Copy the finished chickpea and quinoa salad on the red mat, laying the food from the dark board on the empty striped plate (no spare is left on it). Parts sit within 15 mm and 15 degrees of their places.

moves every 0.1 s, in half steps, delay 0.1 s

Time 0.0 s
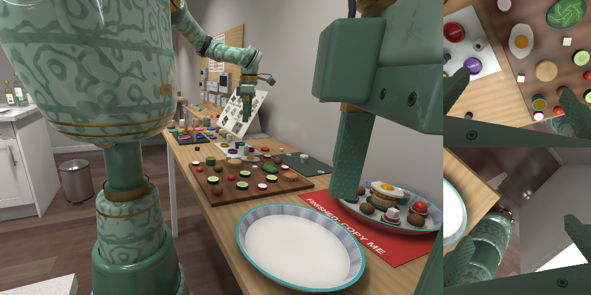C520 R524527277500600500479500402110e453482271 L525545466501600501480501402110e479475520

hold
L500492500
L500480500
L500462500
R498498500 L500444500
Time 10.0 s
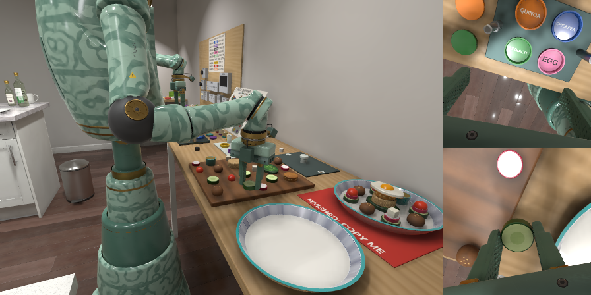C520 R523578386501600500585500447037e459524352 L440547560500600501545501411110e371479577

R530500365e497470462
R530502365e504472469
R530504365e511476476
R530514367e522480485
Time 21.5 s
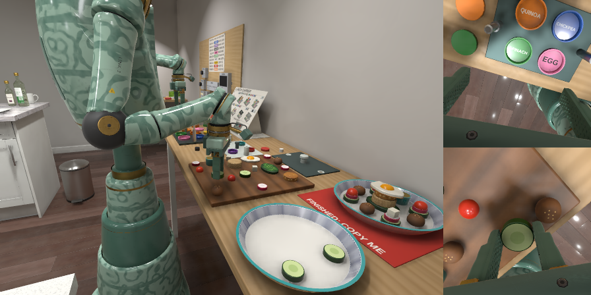C520 R501577402500600500479500402037e441531362 L440547560500600501545501411110e371479577

R558498379e520472453
R556500379e521474459
R556502379e523476465
R555506384e529480474
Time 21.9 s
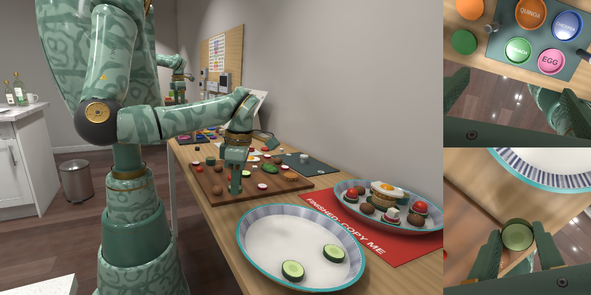C520 R513576377500600501479501402037e445525351 L440547560500600501545501411110e371479577

R547518403e526488486
R535532427e522496499
R517542459e513506510
R506546483
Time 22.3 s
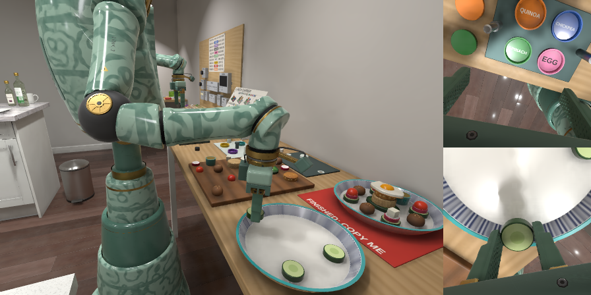C520 R523580356500600501479501402037e451522347 L440547560500600501545501411110e371479577

R500540498
R498530502
hold
R500504502
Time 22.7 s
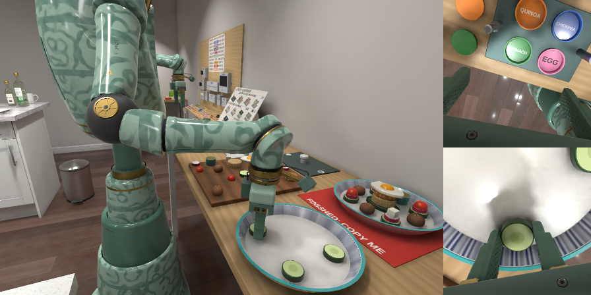C520 R524588354500600500479500402037e451524350 L440547560500600501545501411110e371479577

R500500500
hold
R500500500500498500509
hold
hold
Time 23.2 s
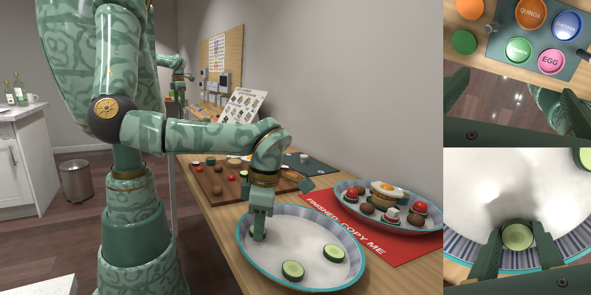C520 R524588354500600500480500402047e451524350 L440547560500600501545501411110e371479577

hold
R500494500
R498470502
R499446510498498500500
R499444538498488500500
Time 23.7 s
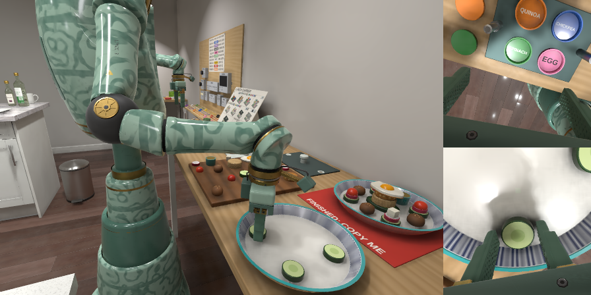C520 R524586354500600500480500402046e451524349 L440547560500600501545501411110e371479577

R499456571500478502500
R499474599500472502500e519510518
R499488615502470500503e524520531
R498496621502468500500e527522537
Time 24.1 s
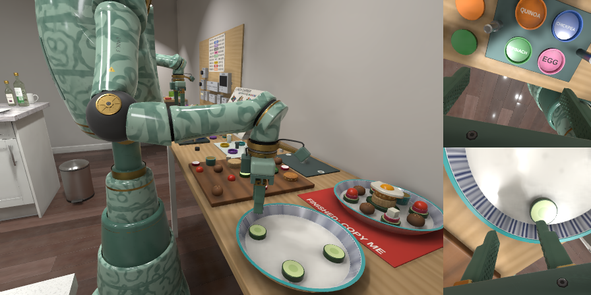C520 R523577367500600499493499400046e453523349 L440547560500600501545501411110e371479577

R498498619502468500500e532522542
R498498617502470502500e535522550
R498498619502470502500e536522556
R498500619500470500500e537520562
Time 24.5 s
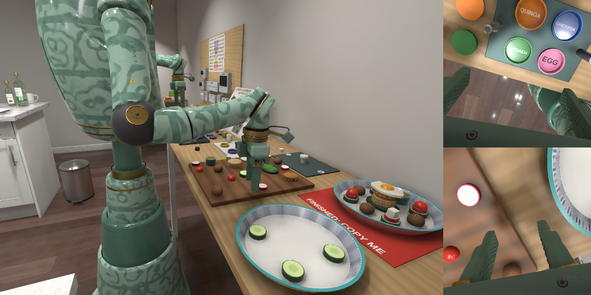C520 R523576392500600499516499401049e460528358 L440547560500600501545501411110e371479577

R497500615500470500500e533518566
R497498611502470500500e531516568
R497498599502472500500
R499498567502478500500
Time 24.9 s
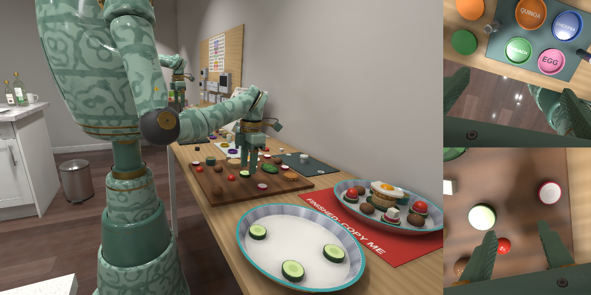C520 R523576417500600499537499407049e467532372 L440547560500600501545501411110e371479577

R499498538502486500500
R500498516502494500500
R499500504500498500500
hold
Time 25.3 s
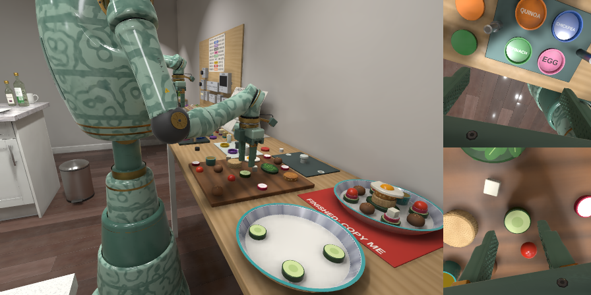C520 R523576427500600500547500412049e470533378 L440547560500600501545501411110e371479577

hold
R502520498
R502540498502502500500
R500544498
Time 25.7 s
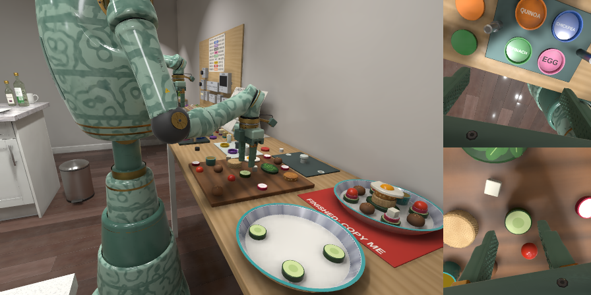C520 R523578427500600499548499412049e470533378 L440547560500600501545501411110e371479577

R500536498
R500524498
R500514500
R500508500
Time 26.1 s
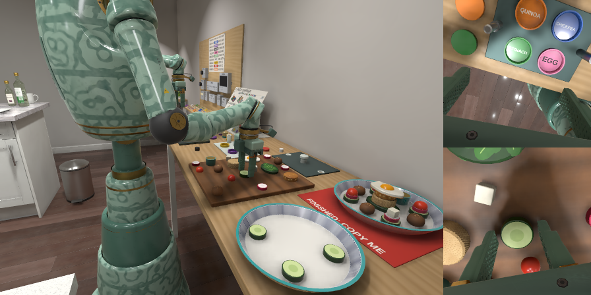C520 R523586426500600500547500412049e469533378 L440547560500600501545501411110e371479577

R500504500502500500486
hold
hold
hold
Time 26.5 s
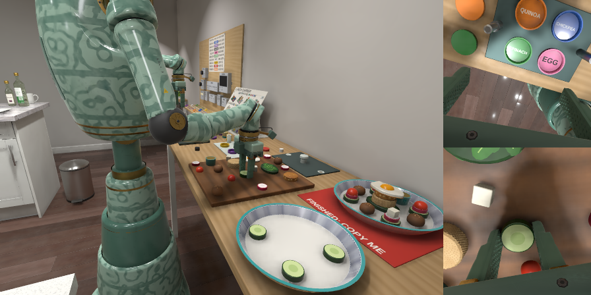C520 R523587426500600501547501412038e469533378 L440547560500600501545501411110e371479577

R500494498500500500497
R503472492500498500500
R509448479500492500500
R526446442500484500500
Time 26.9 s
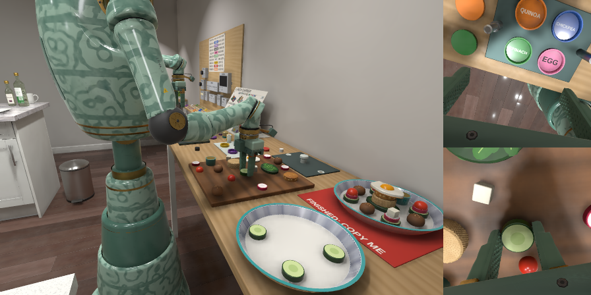C520 R523583425500600501548501412037e469533377 L440547560500600501545501411110e371479577

R542460406500476500500e516474439
R551478382500474500500e513468432
R552492376500472500500e511466432
R554500374498472500500e512464440
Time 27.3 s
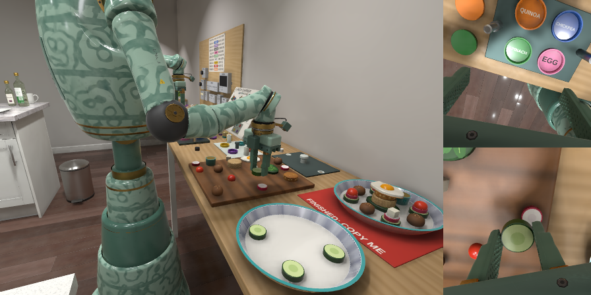C520 R532576405500600501562501422037e472528366 L440547560500600501545501411110e371479577

R555500371498472500500e513464448
R556502373500472500500e514466458
R554506378500472498500e518470467
R544518395498474498500e518478481
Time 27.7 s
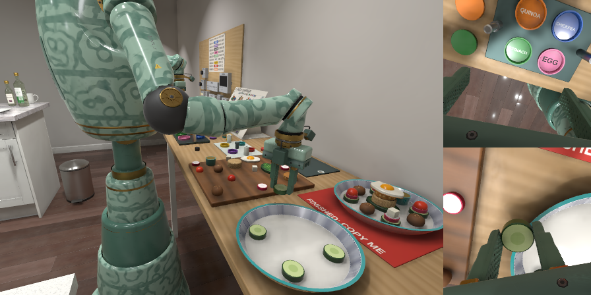C520 R544576379499600501577501436037e475520355 L440547560500600501545501411110e371479577

R532530421498478498500
R518540457
R508546483500494498500
R500540500
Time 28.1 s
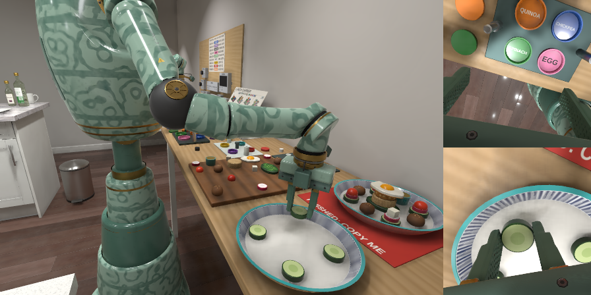C520 R550583365500600501584501446037e479517353 L440547560500600501545501411110e371479577

R498530502
R498514502
hold
hold
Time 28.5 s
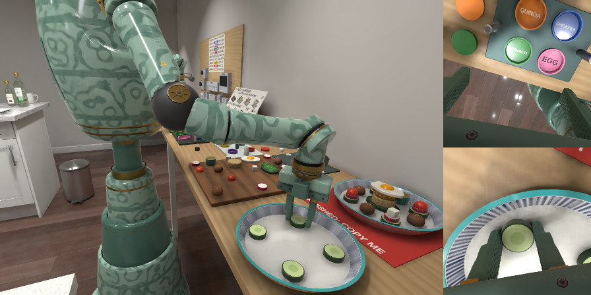C520 R550588365500600501585500447037e479519355 L440547560500600501545501411110e371479577

R500500500500500500509
hold
hold
hold
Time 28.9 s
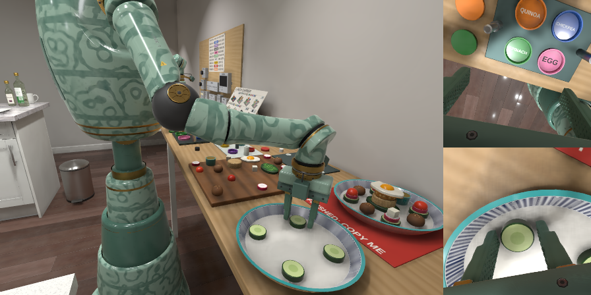C520 R550588365500600501585500447046e479519355 L440547560500600501545501411110e371479577

R498494500
R498470502498500500500
R495446509
R476444533
R456456560
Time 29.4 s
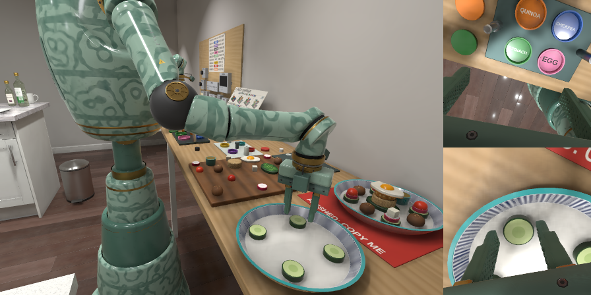C520 R549583366500600500585500447046e478517353 L440547560500600501545501411110e371479577

R439474585e466516499
R430488598500500502503e465524511
R427496605e470526518
R427500603e475526522
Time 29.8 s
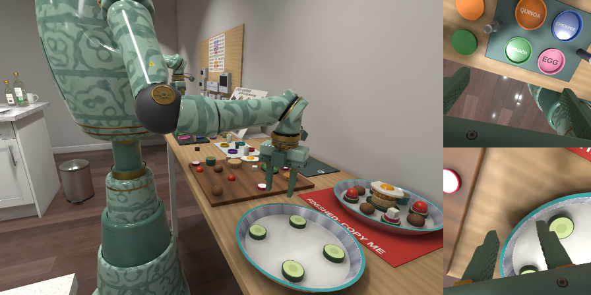C520 R538576382501600499585499447049e472520352 L440547560500600501545501411110e371479577

R425502605e478528529
R425500605e480530535
R427498605e484530543
R429498604e484530549
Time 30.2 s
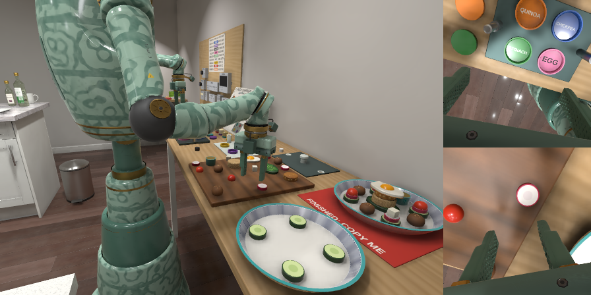C520 R523576403500600499585499447049e467526358 L440547560500600501545501411110e371479577

R431498602e483530555
R427500603e480530563
R429498602e479530567
R431498600e477526572
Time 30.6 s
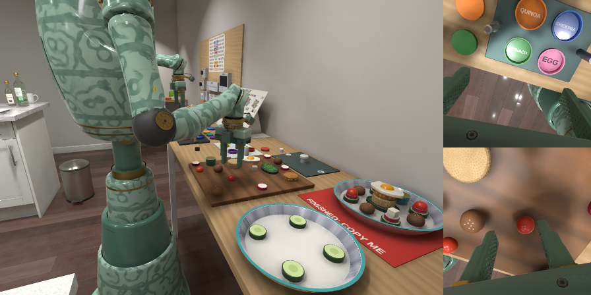C520 R508576425500600499585499447049e463532369 L440547560500600501545501411110e371479577

R432498596e473524572
R441498585502500500500
R458498560
R476500531
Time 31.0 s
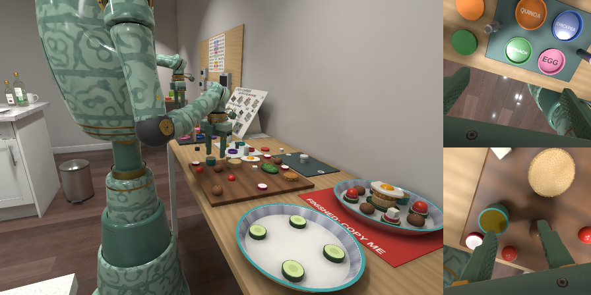C520 R494576445500600499585499447049e458537384 L440547560500600501545501411110e371479577

R489500512
hold
hold
hold
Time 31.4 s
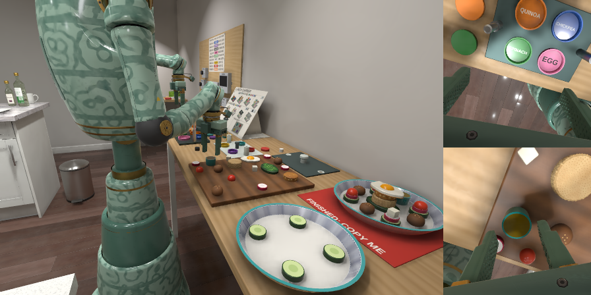C520 R491576449500600500585500447049e457538388 L440547560500600501545501411110e371479577

R500518500
R500536502
R502542502
R502534500
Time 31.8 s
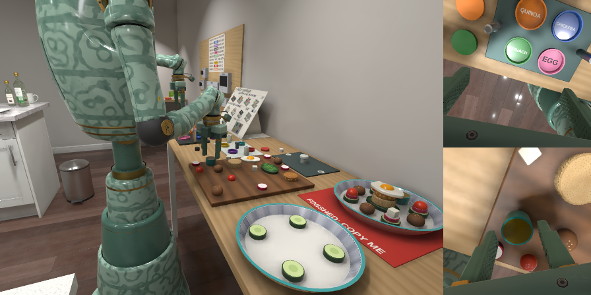C520 R491581450500600500585500447049e458537387 L440547560500600501545501411110e371479577

R500524500
R498512500
R500506500
R500502500500500500486
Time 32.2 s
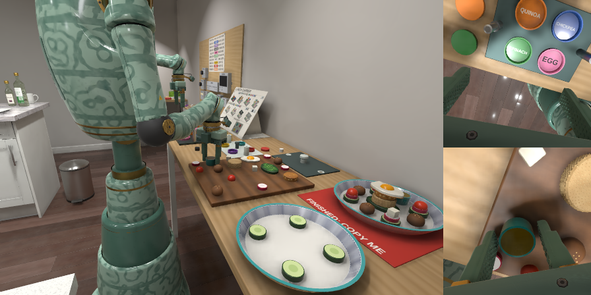C520 R491586450500600500585500447049e459537386 L440547560500600501545501411110e371479577

R500500500
hold
hold
R500494498
R501472496500500500496
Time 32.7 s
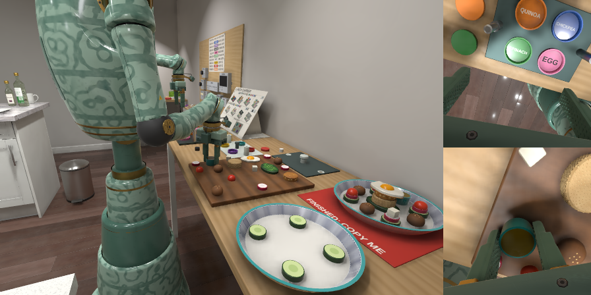C520 R491586450500600500585500447039e459537386 L440547560500600501545501411110e371479577

R507450491
R525448464500502500500
R547460433500506502500
R566478406498506502500
